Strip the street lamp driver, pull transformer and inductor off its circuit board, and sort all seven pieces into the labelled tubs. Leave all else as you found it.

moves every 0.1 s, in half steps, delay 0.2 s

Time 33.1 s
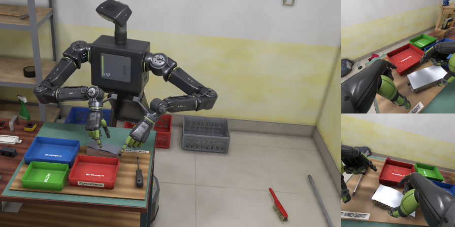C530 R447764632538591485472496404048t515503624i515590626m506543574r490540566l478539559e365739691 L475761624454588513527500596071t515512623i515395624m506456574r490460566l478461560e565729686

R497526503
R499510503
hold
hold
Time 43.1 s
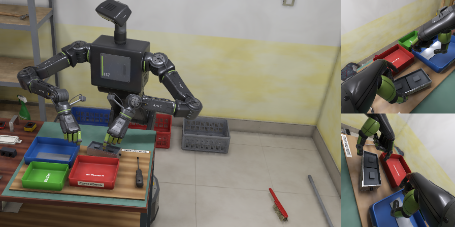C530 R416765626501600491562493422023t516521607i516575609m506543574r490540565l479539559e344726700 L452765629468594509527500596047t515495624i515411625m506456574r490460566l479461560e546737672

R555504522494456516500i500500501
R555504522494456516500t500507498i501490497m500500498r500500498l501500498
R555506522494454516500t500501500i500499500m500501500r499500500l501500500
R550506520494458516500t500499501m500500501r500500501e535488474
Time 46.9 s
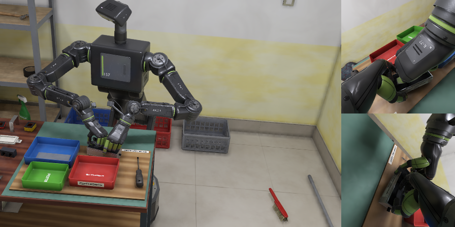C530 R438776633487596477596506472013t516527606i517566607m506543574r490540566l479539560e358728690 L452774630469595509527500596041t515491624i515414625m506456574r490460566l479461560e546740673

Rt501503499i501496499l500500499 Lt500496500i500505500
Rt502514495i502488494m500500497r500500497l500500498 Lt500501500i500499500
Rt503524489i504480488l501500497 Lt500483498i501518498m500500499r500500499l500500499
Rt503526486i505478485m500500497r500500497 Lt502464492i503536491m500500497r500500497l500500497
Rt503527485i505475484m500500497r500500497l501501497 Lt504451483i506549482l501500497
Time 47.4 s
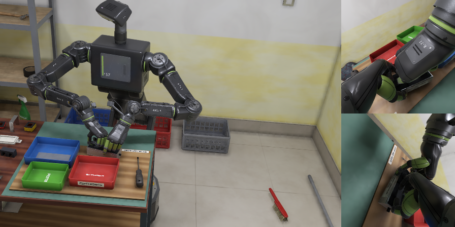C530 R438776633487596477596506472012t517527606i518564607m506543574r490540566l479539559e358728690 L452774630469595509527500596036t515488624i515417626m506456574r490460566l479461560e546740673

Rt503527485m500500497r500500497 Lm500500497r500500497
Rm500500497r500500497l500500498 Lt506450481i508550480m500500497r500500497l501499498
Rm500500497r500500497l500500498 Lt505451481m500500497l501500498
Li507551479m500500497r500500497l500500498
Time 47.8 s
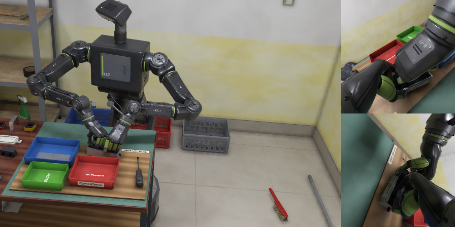C530 R438776633487596477596506472011t517528607i518565608m506544569r490540562l479540556e357728690 L452774630469595509527500596032t515485624i515419625m506456571r490460563l479461557e546740673

Rm500500497r500501497l500501498 Lm500500497r500500497l500500498
R499504503
Rm500500497l500501498 Lm500500497r500499497l500499498
hold
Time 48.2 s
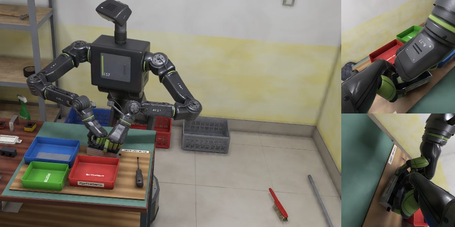C530 R438775633487596477596506472011t517529607i518565608m506544566r490540559l479540553e357728690 L452774630469595509527500596031t515483624i515418625m506456567r490460560l479460554e546740673

Rm500501498r499501499l500501499
Lm500499498r499499499l500499499
hold
Ri505474483m500501500r500502499
Lr500498499l500499499
hold
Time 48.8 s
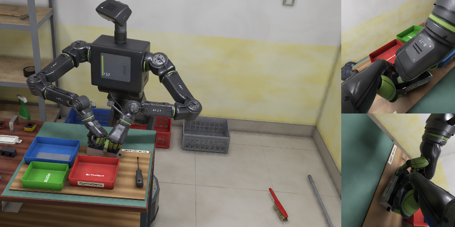C530 R438775633487596477596506472011t517529607i518565608m506545563r490543556l478541551e357728690 L452774630469595509527500596032t515483624i515417625m506455563r490458556l478459551e546740673

L499502498
R497502503 L499514498
R497500503 L500518500
R495496504 L500518500
R495490504
R497484503
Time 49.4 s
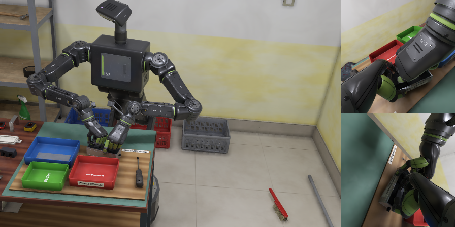C530 R438775633487596477596506472011t517529607i518565608m506545563r490543556l478541551e357728691 L452774630468594509527500596032t516483624i516417625m506455563r490457556l478458551e546740674

R499474503 Li505551481
R503462501i506473481
R503468501t503524485i506475482
Rt502520488i505478486m500500499r500501499l500501499
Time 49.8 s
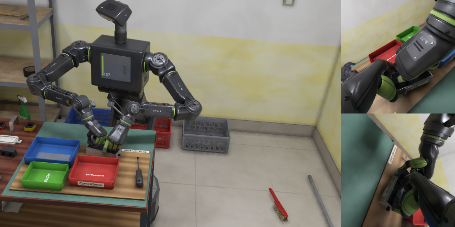C530 R438772633487596477596506472011t517529608i517565609m506545563r490543556l478541551e357726690 L452774630468594509528500596032t516483624i517417624m506455563r490457556l478458551e546740674

Rt501516491i504482489m500501498r500501498l500501498
Rt500512493i503486492
hold
R499498503t500513493i499485491m500499501r500500501l500500501
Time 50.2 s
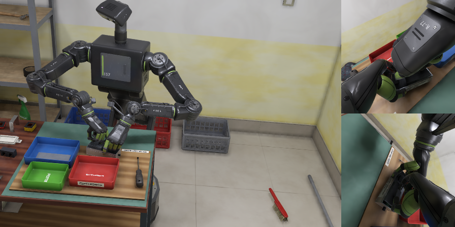C530 R438770633487596477596506472011t518529608i518565609m506546562r490544555l478542550e357725690 L452774630468594509527500596031t517482624i517417624m506455563r490457556l478458551e546740674

R498492501t501512494i501486492 Lt502464488i502542489
R493462494500502500500 L501506502t501487498i500515499
R483436486500508500500m500500501 L501498502t500501500i501499500
R460448463497520499500t500514493i503485492r500499500 L501498502t501503500i502496500
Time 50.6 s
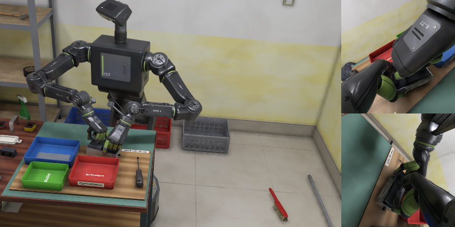C530 R438769633487596477596506472012t518528607i517565608m506545562r490544555l478542550e357725690 L452774630468594508527501596031t516482624i517417624m506455563r490457556l478458551e546740674

R439476444497534499500t500513494i503487493 L499494503500498500500t500504500i501495500
R426494434499540498500 L499472503t499516499i499487500m500501505r500502504l500502503
R425498432497540499500e493490503 L501446502501500502500t498514500i498492501m500502507l501503505
R425498432497540499500e499488498 L511448500503500512500t499508500i498499500m500502508r500502507l500501503
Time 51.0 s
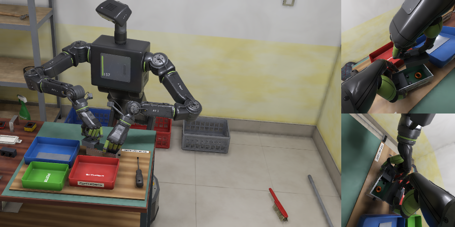C530 R430760625484596478591505458012t518528607i518564608m506545563r490543555l478542551e355720690 L452774629469595509527500596037t517487624i518413625m506455563r490457556l478458551e546740673

R424496430497540499500t501515492i502484491 L523464497506500524500t499500500i498505500m500500506r500500504l501501505
R424498430497540499500t501518491i502482489 L535486496511500535500m500499504r500500502
R426498430496540500500t502521489i503480487 L540498491513500545500t500498500r500500502l501501504
R426498430496542500500t502523488i501478485 L542506491514500546500r500500502
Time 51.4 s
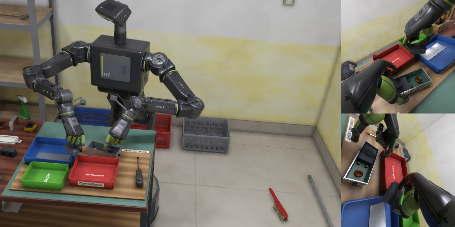C530 R413760610480597483574504433012t518528607i519565609m506545563r490543555l478542551e354718690 L454765629461591511527500596051t515499624i516408625m506457571r490459562l478460555e550737675

R424496430496542500500t504525486i499476483 L540506491512500543500m500500501r500500502
R423496429497540499500t504526485i503475482 L525502493507500527500r500500502
R425498432497538499500t504527484
R439510444497532499500t504527483 L498498501501500502500r500501501
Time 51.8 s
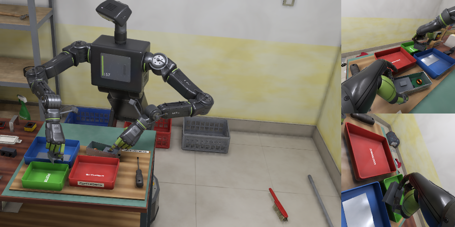C530 R397760595477597488551502414012t516528607i519564608m506545563r490543555l478542551e359718688 L462765627434573519527500596049t515497624i515409625m506456574r490459564l479461559e562736686

R455522461496524502500 L497498503
R477536482496512502500
R492548497
R499554503t503525484i504476484
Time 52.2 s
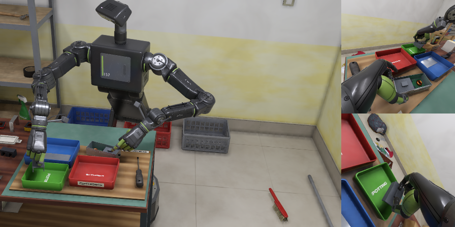C530 R384763583476597493529501404012t517528608i518564608m506545563r490543555l478542551e370717683 L463765626431570520527500596049t515497624i515409625m506457574r490460566l479461559e563736688

R500552504t503521487i504480487m500500499r499501499
R502532504t502517490i503483490m500501498l500500499
Rt501513493i502487493
Rt501515492i501484491m500499500l501500500
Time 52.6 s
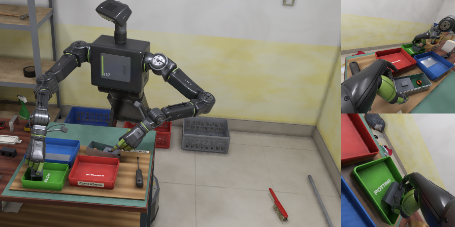C530 R383774582475597493527500404012t517528608i518564608m506545562r490543555l477542551e372722683 L463765627431570520527500596049t515497624i515409625m506457574r490460566l479461559e563736688

Rt501512495i496486492m500499501
R497498503t502511495r500500501
Rt503512495
Rt501506497i501493496
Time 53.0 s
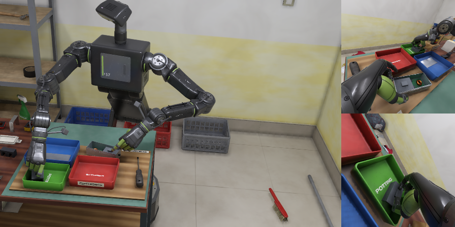C530 R383775582475597493528500404011t516529607i517565609m506545561r489544555l478542550e373723682 L463765627431570520527500596049t515497624i515409625m506457574r490460566l479461559e563736688

Rt499500500i500501500r500500499
Rt499498500i499503500
Rt499495501i499505500
Rt499492500i499507499m500499503r500498502l500498502
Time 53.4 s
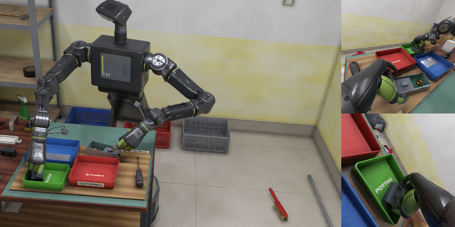C530 R383775582475597493528500404012t517529606i517565609m506545562r490544555l478542550e373723682 L463765627431570520527500596049t515497624i515409625m506457574r490460566l479461559e563736688

Rt500495500i499505499m500499506r500499503l500499503
Rt501498499i500502499r500498507l501498506
Rm500500506r500499504l501499504
Rm500500506r501497504
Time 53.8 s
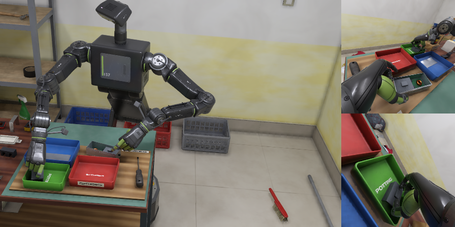C530 R383775582475597493528500404022t515522607i516572608m506544565r490542557l478541552e373723682 L463765627431570520527500596049t515497624i515409625m506457574r490460566l479461559e563736688

Ri500499500m500500505r500498503l501499503
Rm500500504r500499503
Rr500500502
R502476506r500500502l500500502
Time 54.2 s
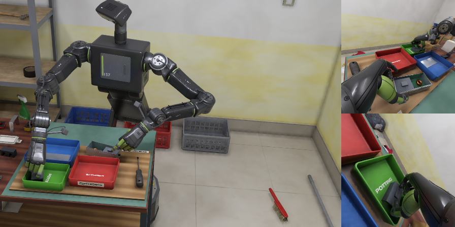C530 R383775582475597493528500404021t517522606i517572608m506544572r490539562l478540556e373723682 L463765627431570520527500596049t515497624i515409625m506457574r490460566l479461559e563736688

R506440508r500501502e486466497
R524434520500492500500
R550460539499476498500
R571486554499466498500
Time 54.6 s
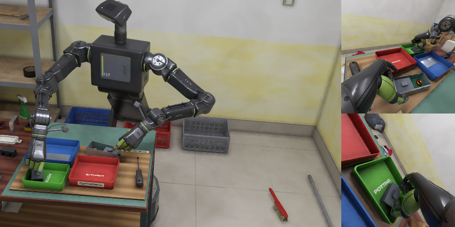C530 R384767582475597492528500404021t517522606i517572608m506544574r490540566l479539559e369718683 L463765627431570520527500596049t515497624i515409625m506457574r490460566l479461559e563736688

R577496558499464498500
R582500558499464498500
R583500560501464497500
R583500560501464497500
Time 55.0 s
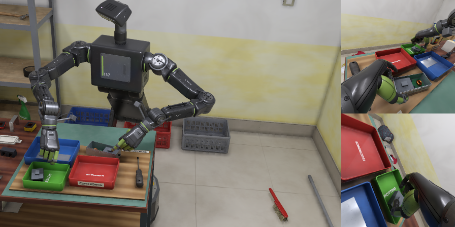C530 R398765591478597487547499412021t517522606i517572608m506544574r490540566l479539560e362719686 L463765627431570520527500596049t515497624i515409625m506457574r490460566l479461559e563736688

R582498558498464496500e493508505
R582500558498464496500e500504500
R580500559499464498500
R582498558501464497500
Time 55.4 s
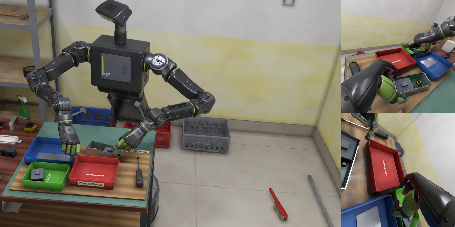C530 R416765603483597480569497427021t517522606i517572608m506544574r490540566l479539560e359722688 L463765627431570520527500596049t515497624i515409625m506457574r490460566l479461559e563736688

R582498558501464497500
R581498556499464498500
R579498557498464496500
R580504555498468496500
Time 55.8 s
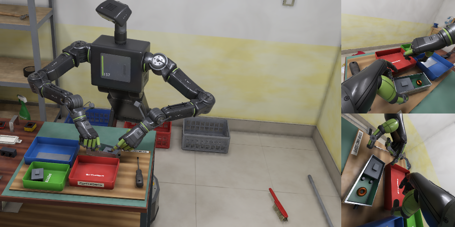C530 R434765615490597476585497448021t517522606i517572608m506544574r490540566l479539560e360723688 L463765627431570520527500596049t515497624i515409625m506457574r490460566l479461559e563736688

R579512551499476498500
R560512537500484500500
R527504517
R502500506
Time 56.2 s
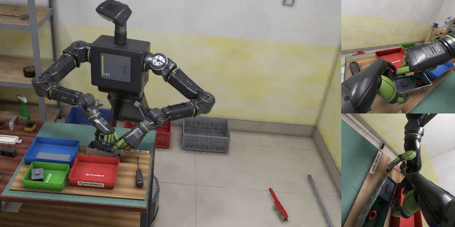C530 R452767626497596474595495469021t517522606i517572608m506544574r490540566l479539560e366726686 L463765627431570520527500596049t515497624i515409625m506457574r490460566l479461559e563736688

Ri500501500
hold
hold
R497520499i500499500e504502498 L498522501
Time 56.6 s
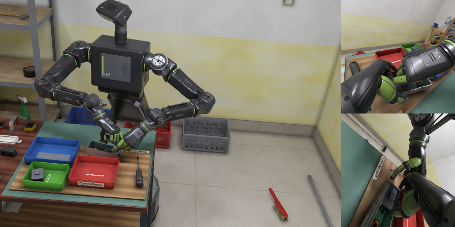C530 R455767628497596474596495472021t517522606i517571608m506544574r490540566l479539560e368727685 L463765627431570520527500596049t515497624i515409625m506456574r490460566l479461559e563736688

R495538498502502499500t500504499i500496498m500500499r500500499l500500499 L498546501498502501500
R494538501t500502500i500499500m500499500r499500500l501500500 L496550502
R496524502t501506499i501495498m500500499r500500499l500500499 L499538503
R499514503t500499501i500501501m500500501r500500501l500500501 L500522504
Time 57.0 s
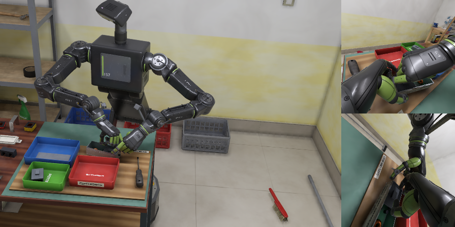C530 R455772628498597474596495472019t517523606i517569607m506544574r490540566l479539560e368728685 L463770626431569520528500596049t515497624i515409625m506456574r490460566l479461559e562738688

R499510503t500499501
R497506503t500498501i499503502
R497506503i499503502
R499506503i499503502
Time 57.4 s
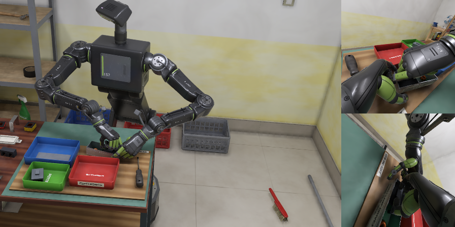C530 R454775628498597474596494471016t517524606i517567606m506544574r490540566l478539560e368730686 L463775627431569520528500596049t515497624i515409625m506456574r490460566l479461559e562740689

hold
Rt501505500i500502501 Lt499494500i500506500
Ri500501501
R499504503 Lt500494500i500506500
Rt500503500 Lt500495500i500501500
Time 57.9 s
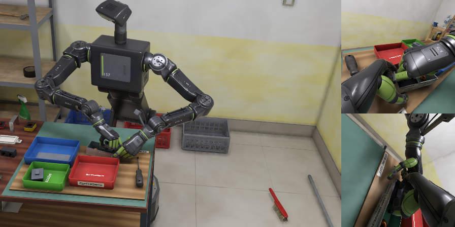C530 R454775628499596474596494471016t517525607i517568607m506544575r490540567l478539560e368731686 L463775627431570520528500596047t515496624i515410625m506456574r490460566l479461559e562740689

Lt500495500
Rt499498499i500500501 Lt500496500
Rt500507496i501491496m500500498r500500498l501500498 Lt500497500
Rt502517491i504482491m500500497r500500497l501500497 Lt500497500
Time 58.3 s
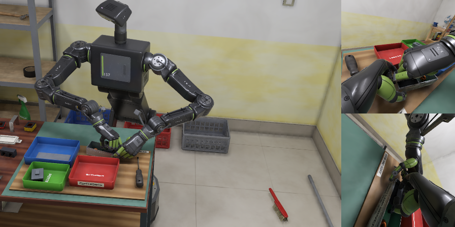C530 R454775628499597474596494471012t518529607i517568607m506544575r490540567l478539560e368730686 L463775626431570520528500596039t515489624i515413625m506456574r490460566l479461559e562740689

Rt503524487i505476486m500500497 Lt500497500
Rt503524487m500500497r500500497l501500497 Lt500497500
Rt503526486i504476486m500500497r500500497 Lt500497500
Rm500500497l501500498 Lt501493499i501510500
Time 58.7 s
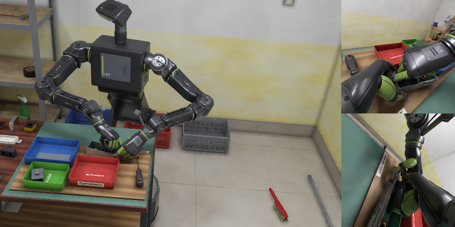C530 R455775628499597474595493471011t518529606i518566607m506544571r490540563l479539557e368730686 L463775627431570520528500596035t515485624i515413625m506456574r490460566l479461559e562740689

Ri505476485m500500497r500500497l500500498 Lt503474494i503530496m500500497r500499498l500500498
Rm500500497l500500498 Lt504458485i505547487r500500497
Lt505454482i506550483m500500497r500500497l501500497
Rt503525485m500500497r500501497l500501498 Lt505452481i506551482m500500497r500500497
L499500503t506453480i508551482m500500497r500500497l501499497
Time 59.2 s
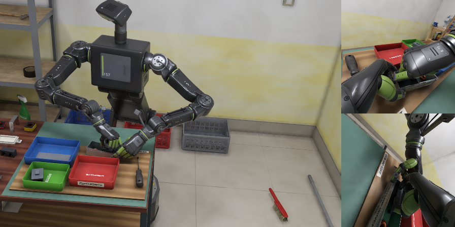C530 R455775628498597474596494471010t517530607i517566608m506544567r490540560l479539554e368730686 L463775626431570520528500596031t515482624i515416625m506456572r490459564l479461558e562740689

L498508501m500500497r500500497
R497504503m500501498r500501499l500501499 L498514501m500500497r500500497l500500498
R497500503 L498516501t505454481m500500497r500499497l500500498
R499496503
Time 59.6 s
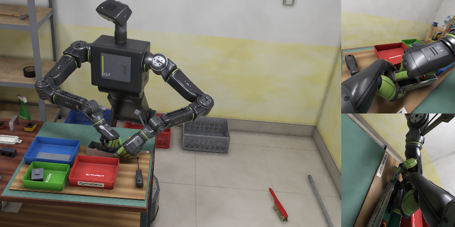C530 R454775628498596474596494471010t517530607i517566608m506544564r490541557l479540552e368730686 L463775627431569520528501596030t515481624i515415625m506456568r490460560l479460554e562741689

R499490503t504525484r499501499l500501499 Lm500500497r500499498l500499498
R499482503
R499470503
R502460504 Lt502454480m500499499r499499499l500499499
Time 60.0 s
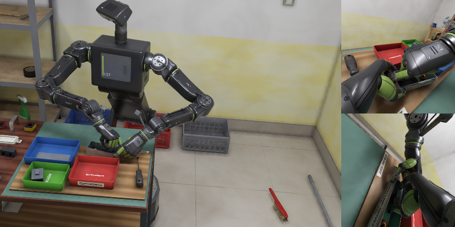C530 R454775628497597474596495471011t517530607i517566608m506545563r490541557l478541551e368730686 L463776627430569520529501596030t517481624i515415625m506456565r490459558l479460552e562741689

R499476503t502522486i505479487m500500499r500501499
Rt502521486i504480488
Rt502524484i505478486
Rt501520487i504481489r500501499
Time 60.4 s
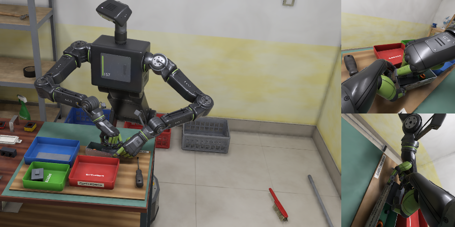C530 R454770628497597474596495471011t518530608i517566608m506545563r490542556l478542551e368728685 L462776627430569519528502596030t517480624i515414624m506455563r490458557l478459551e561741689

Rt500515491i502485492m500501499l500501499 Lt502456481i507553482r500499499
Rt500512493i502489494l500500499
hold
Rm500500501l500499500
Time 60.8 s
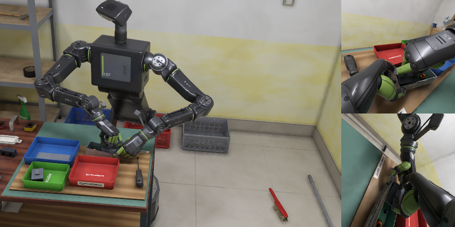C530 R454770628497597474596495471011t519530607i517566608m506545562r490543555l478542550e368727685 L462776627430569519528502596030t517480624i515414624m506455563r490458556l478459551e561741689

Rr500500501 Lt501455481
Rm500499501l501500501
hold
hold
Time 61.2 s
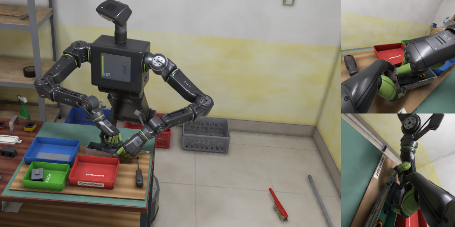C530 R454770628498597474596495471011t518530607i517566608m506546562r490543555l478542550e368727685 L462776627430569519528502596030t517480624i515414624m506455563r490457556l478459551e561741689

R493464494500502500500 L501506502t499476494i503529496
R483434486500506500500 L501498502t501500500i500501500
R459444465498520501500t500513493i502487494 Lt500502500i500498500
R437476451500534500500 L499494503t500503500i499495500
R424492439500542500500t500516491i503485492 L499474503t499514499i499490500m500501503r500501502l500501501e502486495
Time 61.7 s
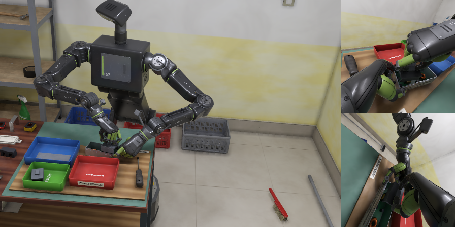C530 R453763626497597474595495469011t518530607i517566608m506545562r490543556l478542551e367724685 L462776626431569520528501596032t517481624i515414624m506455563r490457556l478459551e561741689

R423496437498542501500t499512494i502488494 L498450501t498519499i500489500m500500506r500503503l501503503e505476491
R422498436498542501500t500512494 L505440507498496496500t498513500i500496501m500500506r500502506l500502505
R422500436498540501500t500514493i503486493 L515442515498488490500t499504501i501505501m500500506r500501504
R424496435498540501500t501517491i503483491e505486496 L528456529497478482500t499498501i500508501m500501505r500500503l500500503
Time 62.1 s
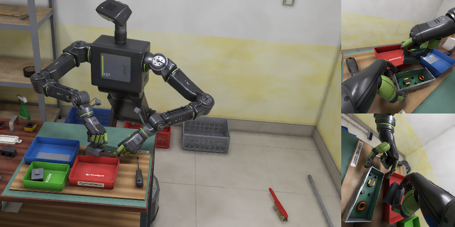C530 R438760614490597476583495444011t518530606i517566608m506545562r490543556l478542551e364721686 L462771626431570520528500596049t517494624i514404624m506456566r490459557l478460552e562738688

R424496435498542501500t501520489i504481489 L532474539497472477500m500501504r500500502l500499503
R424496435498542501500t502522487i505479487 L523488527498480486500i500502500r500500502
R422498436500540500500t502524485i505477485 L507496510r500500502l501500502
R421498434498540501500t502525485i505476485 L499498503500500500500r500500502
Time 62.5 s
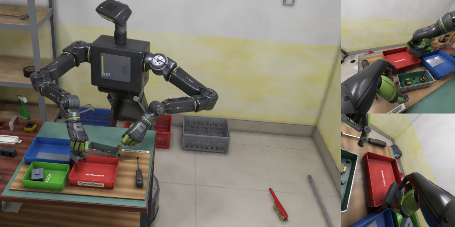C530 R421760599483597480562495422011t518530606i517566608m506545562r490543556l478542551e364719685 L468762631437578509514500599050t515498625i515409625m506457573r490460562l478461557e567732691

R427500436498540501500 Lm500500501r500500502l501500501
R442510451499532503500 Lr500500502l500500501
R462524468498520501500
R481540486498510501500t504526483
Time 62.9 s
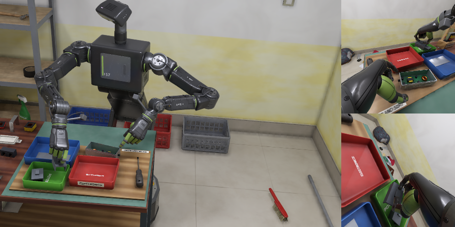C530 R405761585479597486536495407010t517530607i518566608m506545562r490543556l478542551e371718682 L469762632439579506510500599049t515497625i515410625m506457574r490460565l479461559e568731692

R493550499
R500554504t504524485i504478486
R500550504t503520488i503481489m500501499r500500499l500500499
R500530504t501516490i502485492m500501498r500501498l500501499
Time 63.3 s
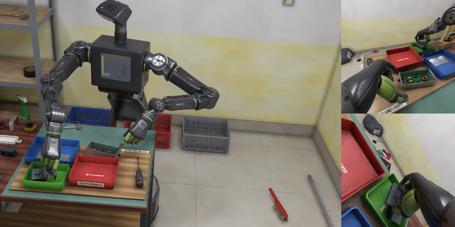C530 R400769580477597489527495404010t517530607i518565608m506545562r490543556l478542551e377720681 L469762632439579506511500599049t515497625i515410625m506457574r490460566l478461560e568731692

Rt501512493i502487493m500501499
Rt501515493i503484492r499500500
Rt502517491i504482490m500499501l500499501
Rt502520490i504480489r500499501
